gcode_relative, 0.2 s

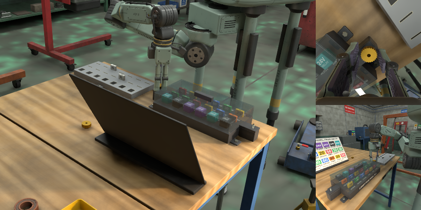R 475 120 928, 1 -1 -100, -34 -94 1, 36. Base. Camera 1104 1175 1487, -45 -76 -47, -87 49 5

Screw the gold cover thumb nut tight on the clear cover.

G91 G1 X0.1 Y0.1 Z-0.4 A-0.3 B0.3 C23.9 S35.9
